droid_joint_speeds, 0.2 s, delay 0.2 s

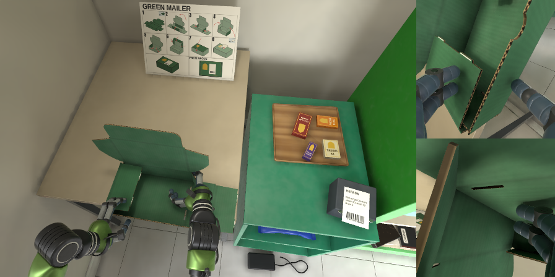R joints -2 3 93 19 -23 -144, 661 -99 35, 54 63 -56, -83 50 -25, 77, tips 0 -51 145, 12 44 145, -12 42 146. L joints -18 -1 118 13 -103 28, 533 64 69, 75 -14 -65, -66 -26 -71, 63, tips 0 40 146, 12 -39 146, -12 -41 147. Torso joints 511. Base. Camera 391 -256 859, 49 9 -87, 12 -99 -4

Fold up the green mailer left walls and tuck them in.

[0.00, 0.00, 0.00, 0.00, 0.00, 0.00, 0.41, 0.000, 0.000, 0.000, 0.000, 0.000, 0.000, 0.000, 0.000, 0.000, -0.21, 0.04, -0.09, -0.77, -0.13, -0.49, 0.49, 0.000, 0.007, 0.000, 0.000, -0.006, 0.000, 0.000, 0.000, 0.000, 0.000, 0.000, 0.000, 0.00]
